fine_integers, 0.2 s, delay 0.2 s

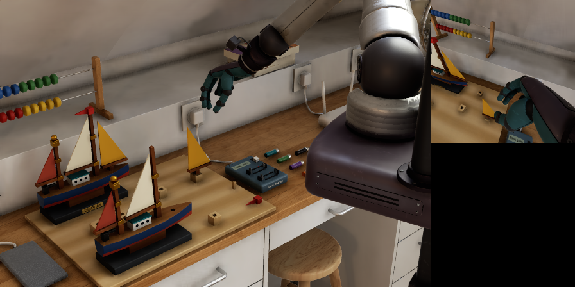R 581 -231 231, 14 41 -90, 95 -32 1, 21, tips 15 29 124, 24 65 125, 6 65 125, -10 40 66, -21 39 59. Base. Camera -260 1064 891, 48 -75 -45, -84 -54 -1
58133,-23135,23069,-22990,-16613,-5290,2134,1521,2872,12409,2397,6511,12523,621,6502,12525,-985,4019,6578,-2135,3882,5946,0,0,0

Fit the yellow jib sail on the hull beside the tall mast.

60693,-23956,15255,-23175,-17062,-4523,2185,1531,2848,12413,2359,6578,12496,619,6521,12532,-987,4020,6591,-2127,3886,5983,-4,15,0
